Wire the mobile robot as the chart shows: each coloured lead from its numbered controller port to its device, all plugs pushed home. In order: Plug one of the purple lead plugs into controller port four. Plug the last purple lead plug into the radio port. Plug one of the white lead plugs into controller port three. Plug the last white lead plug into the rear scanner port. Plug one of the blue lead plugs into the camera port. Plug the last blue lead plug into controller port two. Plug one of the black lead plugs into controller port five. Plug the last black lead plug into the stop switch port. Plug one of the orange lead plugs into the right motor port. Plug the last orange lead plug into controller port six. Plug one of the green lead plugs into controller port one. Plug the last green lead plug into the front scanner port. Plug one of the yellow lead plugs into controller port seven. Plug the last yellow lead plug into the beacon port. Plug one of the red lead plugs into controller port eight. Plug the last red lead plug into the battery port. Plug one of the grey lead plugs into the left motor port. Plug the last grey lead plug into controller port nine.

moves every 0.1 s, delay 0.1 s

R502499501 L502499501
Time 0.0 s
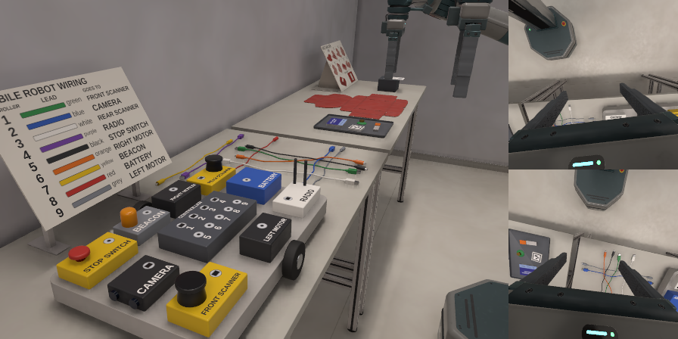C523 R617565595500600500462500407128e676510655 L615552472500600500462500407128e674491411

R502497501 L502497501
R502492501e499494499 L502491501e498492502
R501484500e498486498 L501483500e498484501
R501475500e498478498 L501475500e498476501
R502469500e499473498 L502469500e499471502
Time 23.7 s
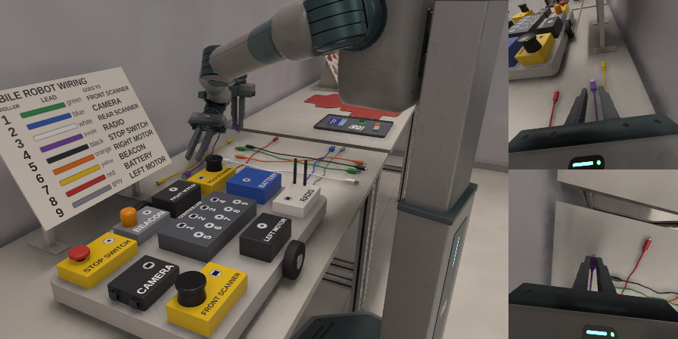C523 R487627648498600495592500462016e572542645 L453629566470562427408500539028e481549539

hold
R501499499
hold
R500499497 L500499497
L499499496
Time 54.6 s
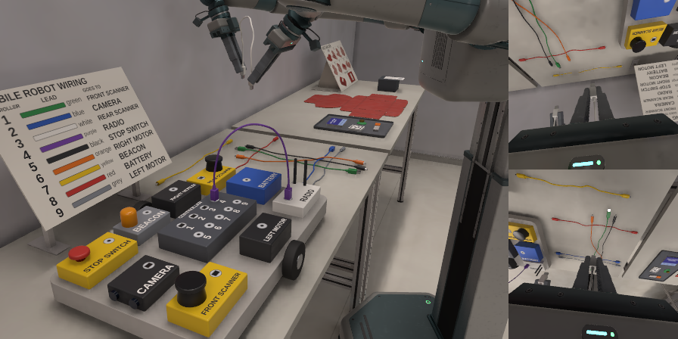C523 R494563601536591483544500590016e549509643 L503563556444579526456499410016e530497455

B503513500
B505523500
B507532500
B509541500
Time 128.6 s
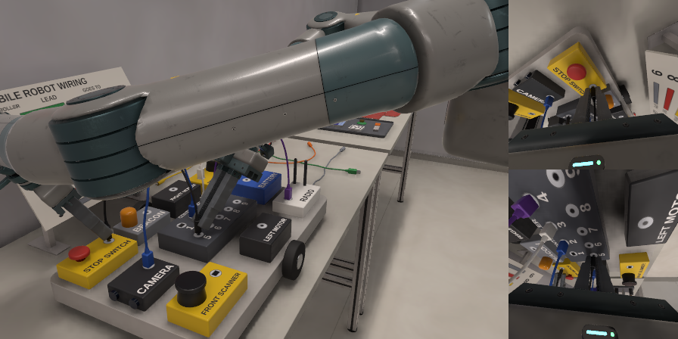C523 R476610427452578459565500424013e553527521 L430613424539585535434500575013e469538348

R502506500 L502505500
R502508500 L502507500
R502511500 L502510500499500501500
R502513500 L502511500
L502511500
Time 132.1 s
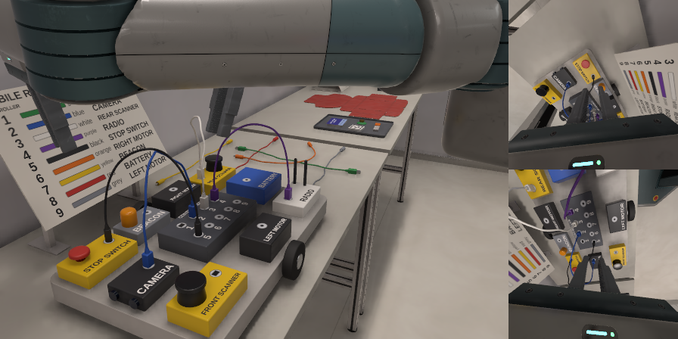C523 R486565436474594478566501424025e555483517 L422565417515598514434499575025e468512344

B504488494
B508476488
B512463481
B515452476
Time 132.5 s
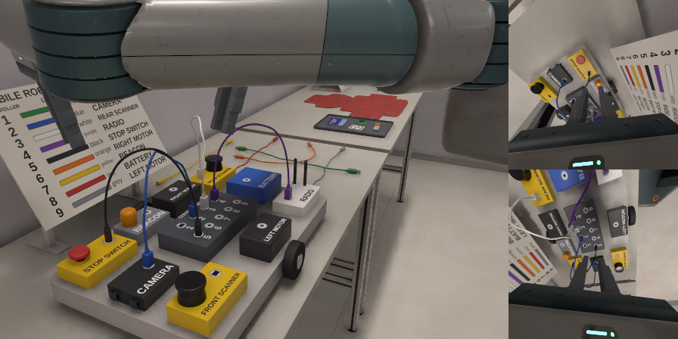C523 R489565444474594480564501423025e558483523 L425565427515598515436499576025e469512351

B517444472
L503498501 B518439470
B519438469
R501499496 B518440470
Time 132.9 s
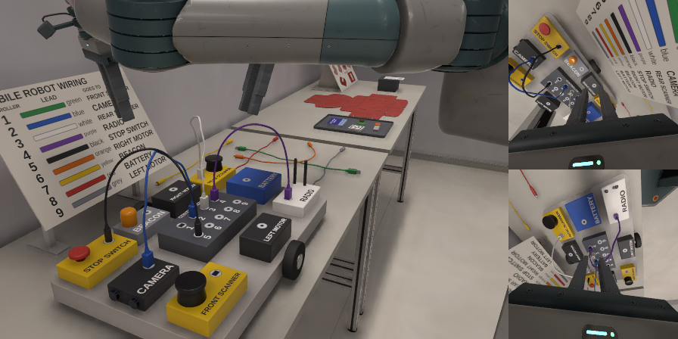C523 R504565485472594481556500417025e582483557 L439565474516598512443499582025e475512395

B517445472
B514453475
B512463480
B508475487
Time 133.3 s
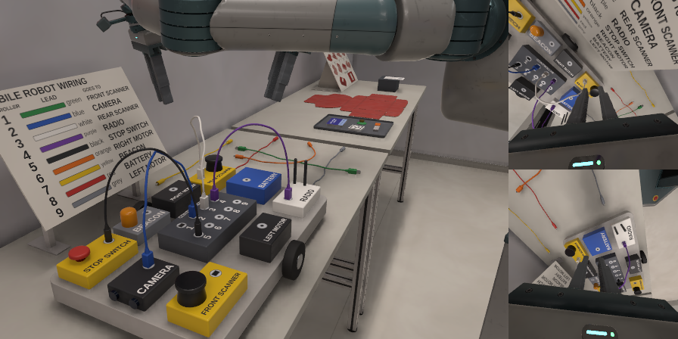C523 R517565511470594483551500414025e596483574 L451565504517598511449499586025e481512420

B504488494
hold
hold
hold
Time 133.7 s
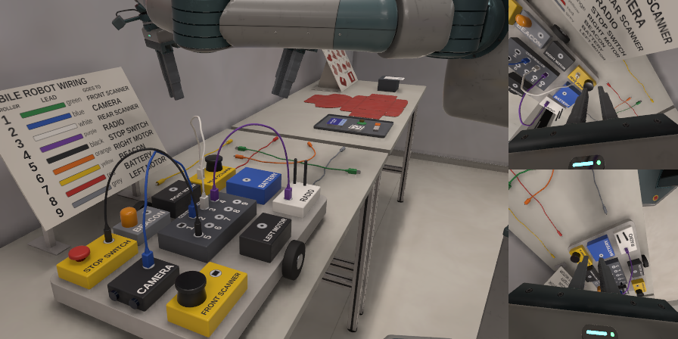C523 R520565516470594484549501413025e603483582 L454565511517598511450499587025e484512430

hold
hold
hold
hold
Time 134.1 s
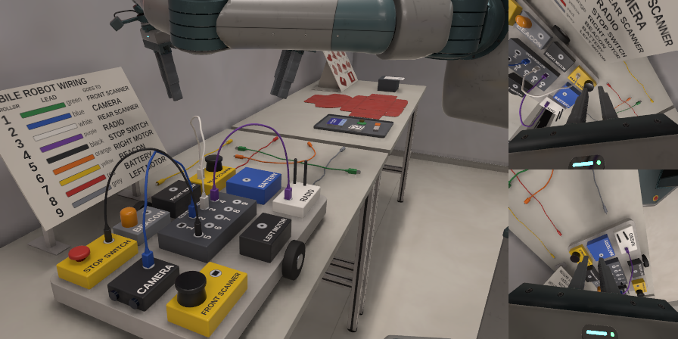C523 R520565517470594484549501413025e603483582 L454565511517598511450499587025e484512430

hold
R503501503500499500500 L503501502499501501500
R505503511501497499500 L507504508498503503500
R510508525501493498500 L513509518496505507500
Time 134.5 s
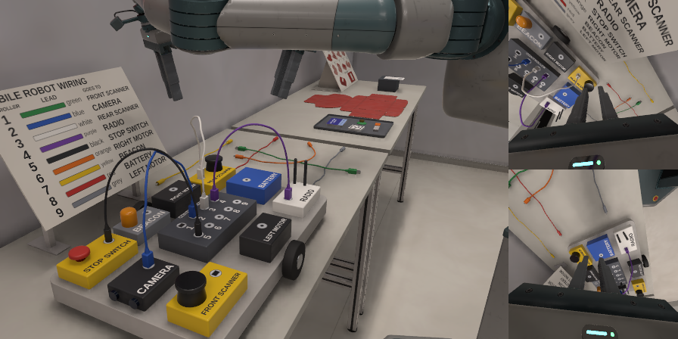C523 R520565517470594484550501413025e603483582 L454565511517598510451499587025e484512430

R514512536502489496500 L517514525495508511500
R517517547503486495500 L521520532494510514500
R519520553504484494500e515522523 L524523537493512517500
R520521556505483494500e517521523 L525525539493513518500
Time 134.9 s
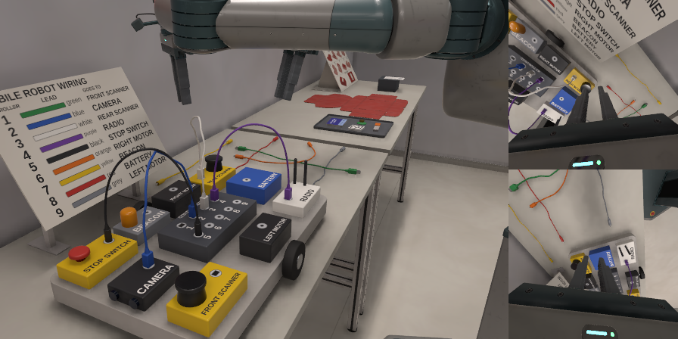C523 R524570529477596483560500420025e607488588 L459571520505600503459499591025e483513436

R521522557505483494500e517519521 L526526539493513519500
R521521558506483495500e517519520 L526526539494513519500
R522522558506483495500e516518518 L527526540495513519500
R521522559507482495500e516516516 L527526540496513519500
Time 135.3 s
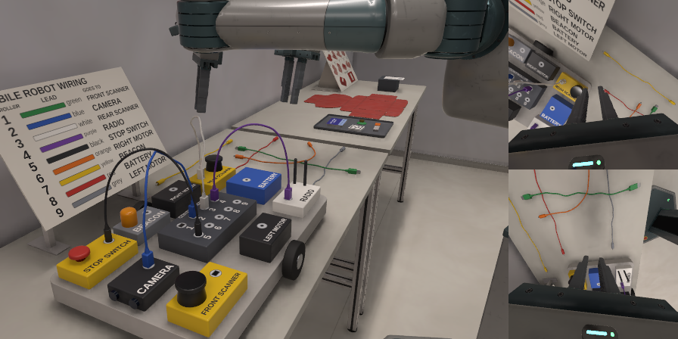C523 R531578551487598485577500436025e615496598 L468581535481598495475500597025e484516453

R521522558507482496500e514515514 L526526540497513519500
R521523558507482496500 L526527540498513519500
R521523558507483496500 L526528540498513519500
R521525557507483496500 L526530539499513520500
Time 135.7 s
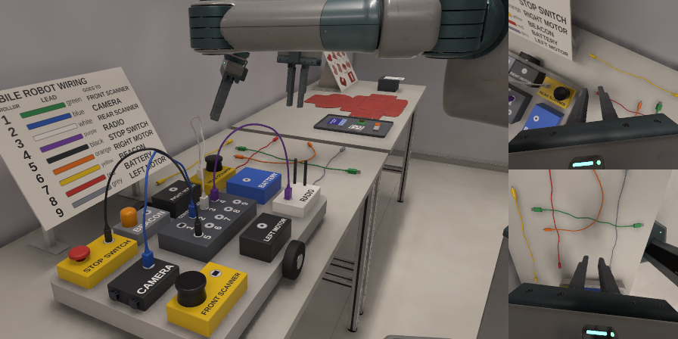C523 R536585568494599490587501451025e619499602 L475589547462592496488500599025e486518464

R520526556507483497500e512516510 L526531539500513520500e519518550
R520527556507483498500e512515510 L525533538500513519500
R520528556508483498500e511515509 L525533538501513519500
R520529555508483498500e512518509 L525534538502513519500
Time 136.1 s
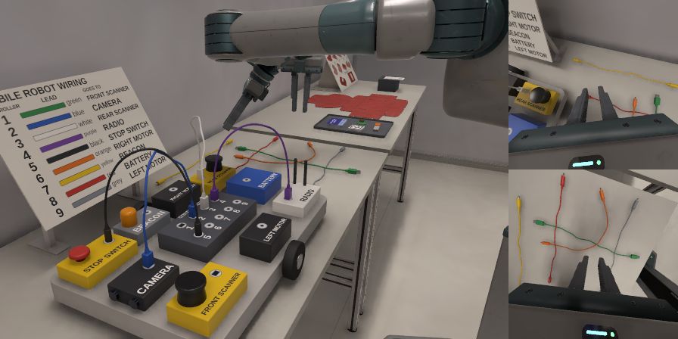C523 R543596590499600498596500472025e625506607 L484602562439579503505500600025e493526484

R520529555508484498500e514519509 L525535538503513519500
R520529555507484499500e513519509 L525534538503512518500
R520529556508484499500e513517508 L525534538504512518500
R520528555508483500500 L525534538504513518500
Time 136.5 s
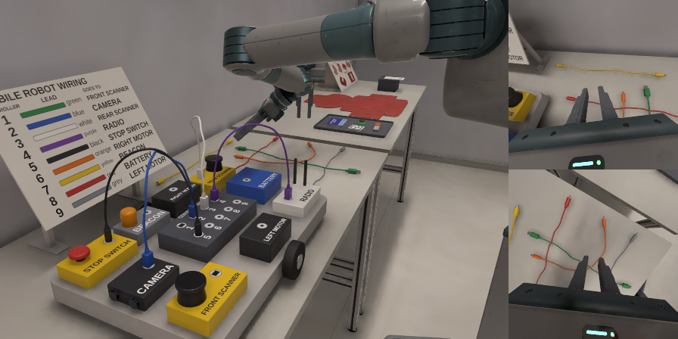C523 R550606609501600506600500491025e630511610 L492614575425565515519500598025e503536498

R520528554508483500500 L525534537505513518500
R518526550507485501500 L523531535505512517500
R516523545507487501500 L520527531506510515500
R512517533505490501500 L515521523505508511500
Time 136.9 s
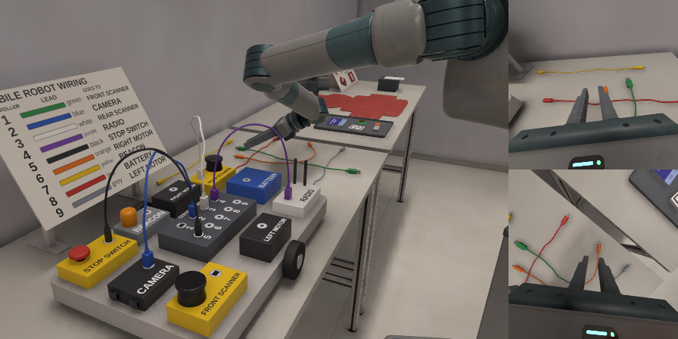C523 R555614625499599513600500507025e635515613 L499624586417549527531500595025e512545506

R508511522504493500500e504508501 L510514515503506508500
R504505511502496500500e498502499
Re496501498 L502502502
hold
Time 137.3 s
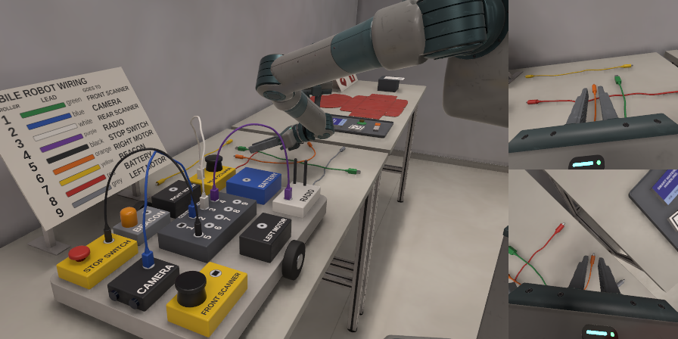C523 R557619633497599517599500516025e638518614 L502629592415541534537500593025e520552511

hold
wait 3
R500498498
R499498498 L499499498
hold
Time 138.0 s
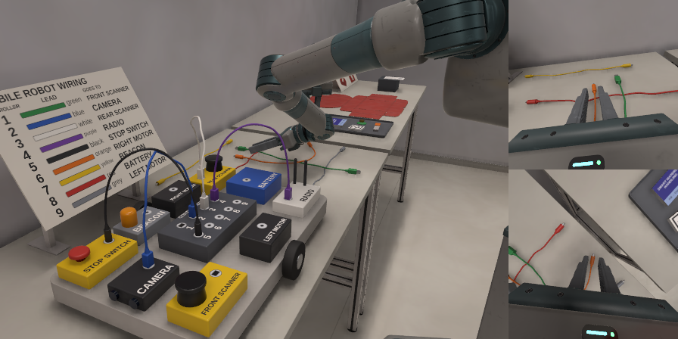C523 R557619633497599517599500516025e637518614 L502629592415541534537500593025e520552511

hold
hold
L495500501
L489502503501500500500
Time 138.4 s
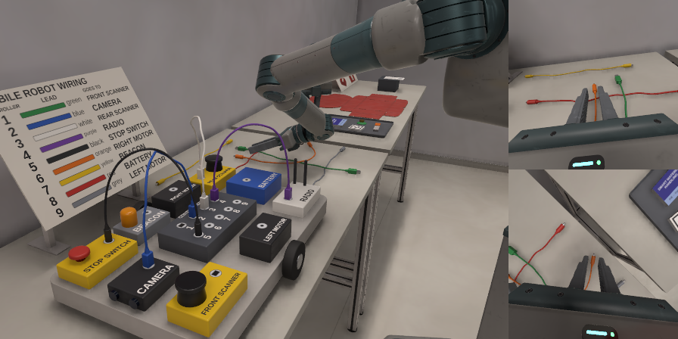C523 R557619633497599517599500516025e637518614 L502629591415541534537500593025e520552511

L481506507
L476508509
L475510510
L478511509
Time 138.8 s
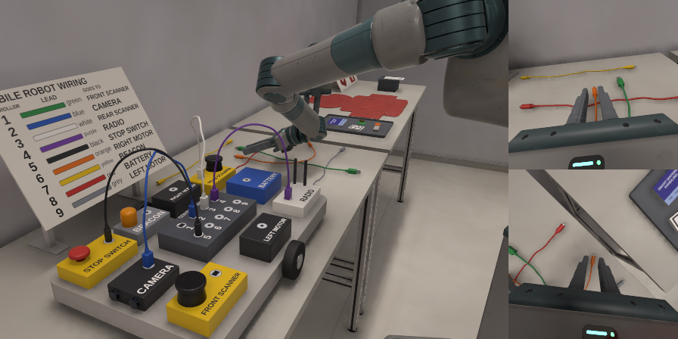C523 R557619633497599517599500516025e637518614 L495632594415541534537500593025e520553511

L485512506
L491511503
L496509501500500500500
L499506500
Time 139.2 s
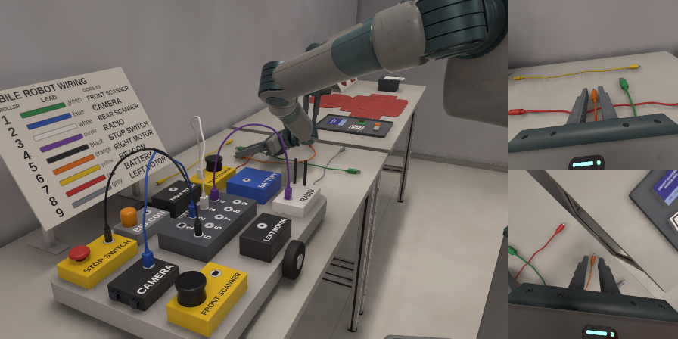C523 R557619633497599517599500516025e637518614 L490636596415541534537500593025e521556511

hold
hold
hold
L500499498500500500475
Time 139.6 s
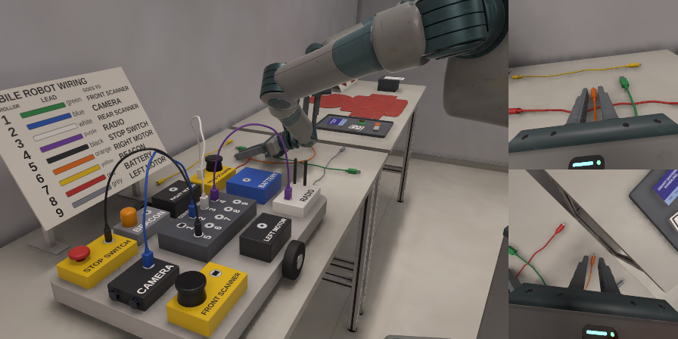C523 R557619633497599517599500516025e637518614 L490637597415541534537500593025e522557511

hold
hold
L500499499
R501499498501500500500 L500498499500500499500
R501500497502500501500 L501496499499500497500
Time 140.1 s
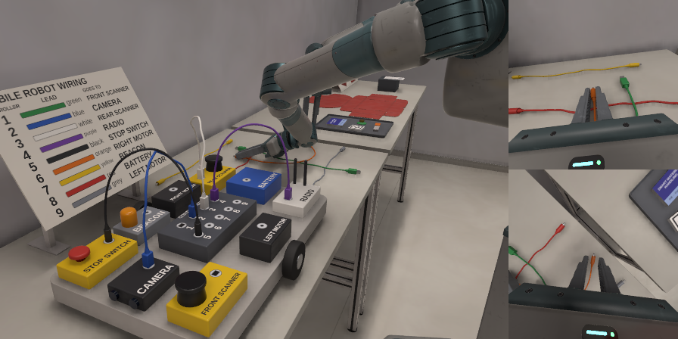C523 R557619633497599517599500516025e637518614 L490637596415541534537500593013e522557511

R501501495505500501500 L501493499498500493500
R502503493508500501500 L502489498496500489500e487480499
R502504490511500501500 L503486498494500484500
R502505488514500502500 L504486497492499481500
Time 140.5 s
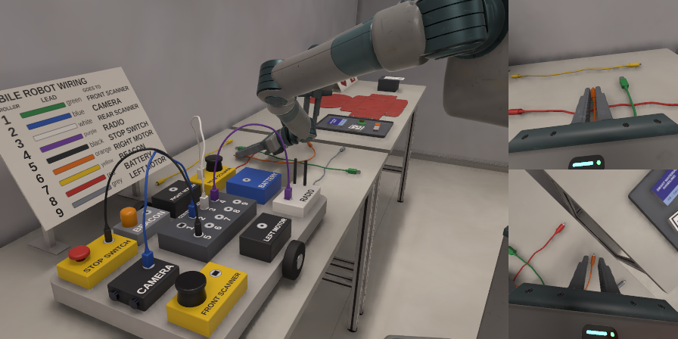C523 R557619632496598521599500516025e637517614 L490636596418547533537499593013e519554510

R502506488516500503500 L505487497491500478500
R503507487517500503500 L506489497491500477500
R503507488518500503500 L506491497491500477500
R502507488518500502500 L506493497491500477500
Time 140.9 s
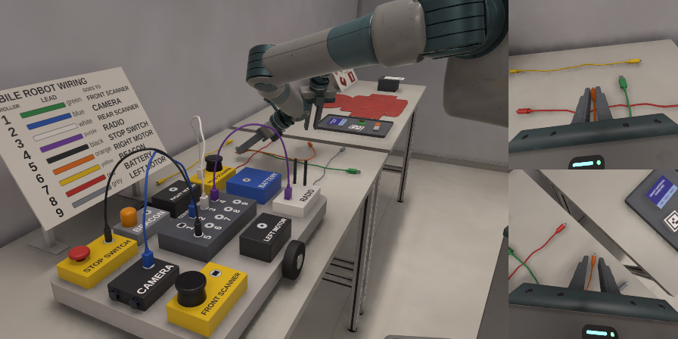C523 R558622628494592538599500516025e635516613 L491632596431567527536500593013e513544507

R503507488519500502500e484520491 L506494497491500477500
R503507488519500503500e485526491 L506493497491500477500
R503507488519500503500e483526489 L507493497491500476500
R502506489519500503500e482528487 L507493498492500477500
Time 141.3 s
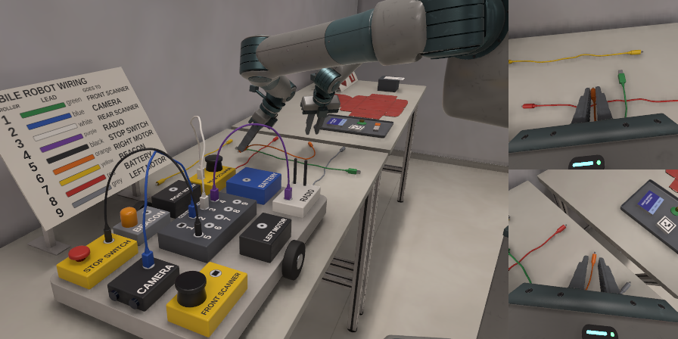C523 R559624624491582557599500516025e630520610 L493630595452585519536500593013e509539505

R502506488519500503500e483533486 L507493498492500477500
R503507488519500503500e486537486 L506494497491500477500
R502507488519500503500 L506494497491500478500
R502505490517500503500 L506494497492500480500
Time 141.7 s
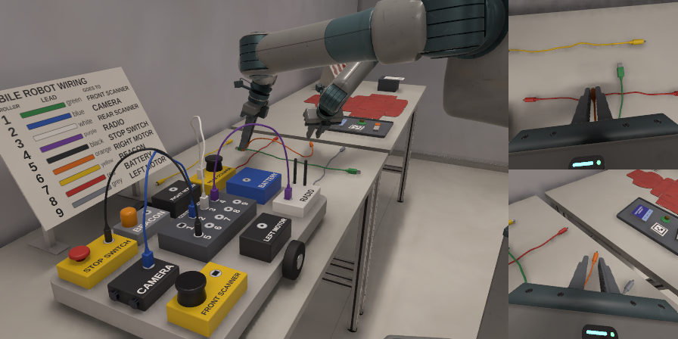C523 R559627620488565575599500516025e624533605 L495628594480598508536500593013e510538507

R501504491514500502500 L506495497494500484500
R502502494510500502500 L505496497496500488500
R502501496507500501500 L504497498
L503498498499500497500
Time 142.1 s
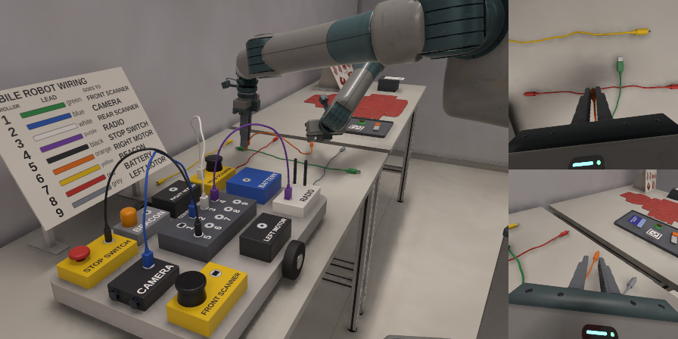C523 R560629618487553584599500516025e620538601 L496627594498600501536499593013e514539511

hold
hold
hold
hold
hold
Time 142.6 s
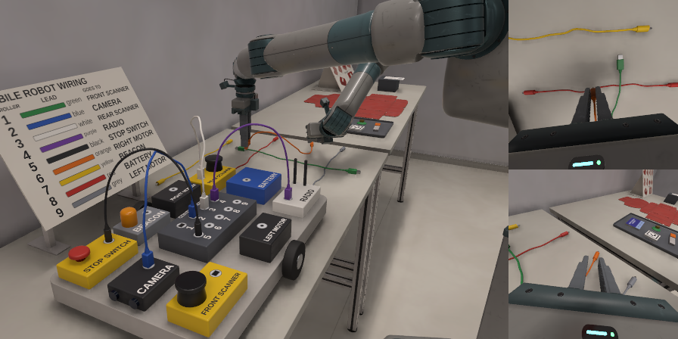C523 R560629617486551585599500516025e619539600 L496627594500600501536499593013e515539512

hold
R502499500 L501498499
R502500501
hold
R501499500
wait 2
R500499499500502500500
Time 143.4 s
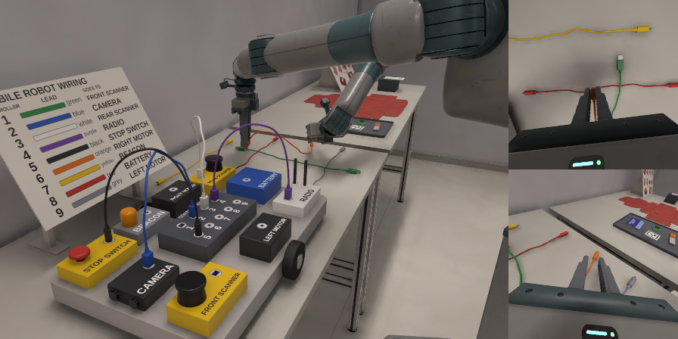C523 R560629618486551585599500516025e619539600 L496627594500600501536499593013e515539512

R500499499500504500500
R499499500500509500500
R499499500500513500500
R498499500500517500500
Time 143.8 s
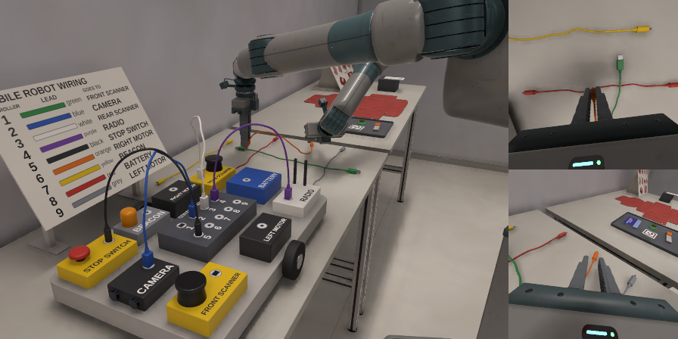C523 R560629618494551586600500507025e617541598 L496627594500600501536499593013e515539512

R499499499500517500500
R499499499500514500500
R500499499500510500500
R501499499
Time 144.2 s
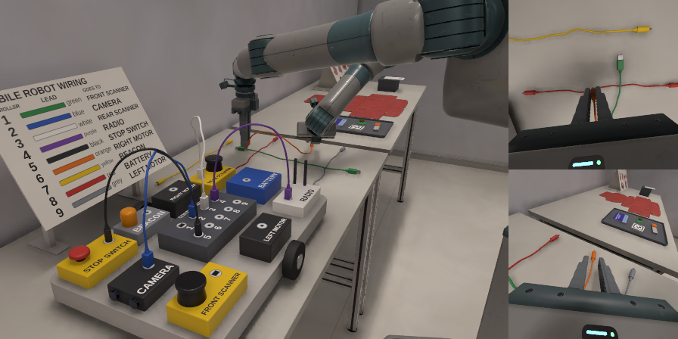C523 R559629618508551585600500491025e614544594 L496627594500600501536499593013e515539512

hold
hold
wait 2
R501501505
R502503512
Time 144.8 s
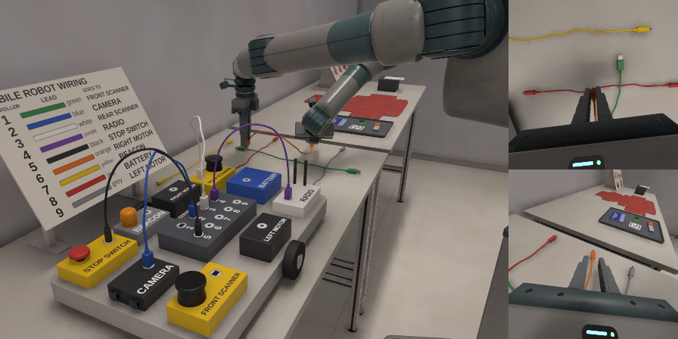C523 R559629618510551585599500488025e613545593 L496627594500600501536499593013e515539512

R504506521
R505508527499501501500
R505510527
R504511524
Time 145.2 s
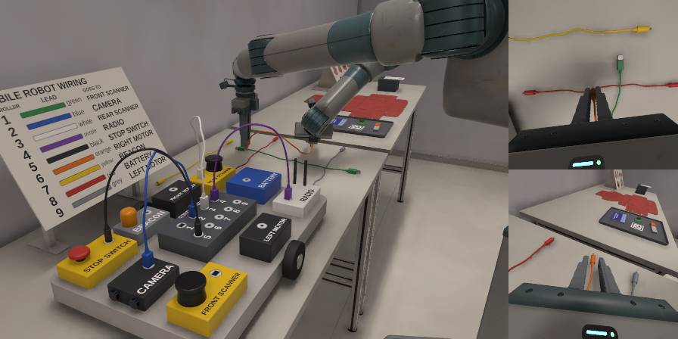C523 R560632625511552585599500487025e614545594 L496627594500600501536499593013e515539512

R503512516
R502512509
R502509504
R501506501
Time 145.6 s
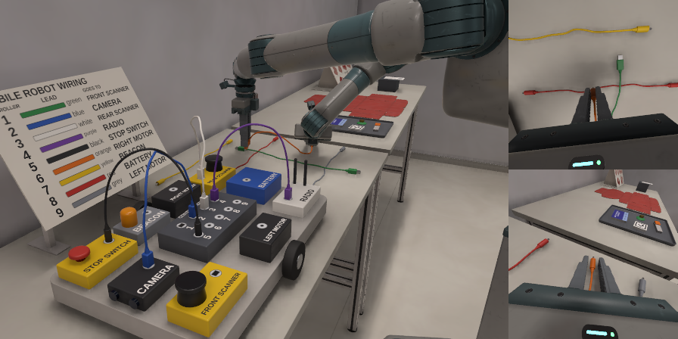C523 R560636631511552585599500487025e616548595 L496627594500600501536499593013e515539512

hold
hold
hold
R501499499500500500475
hold
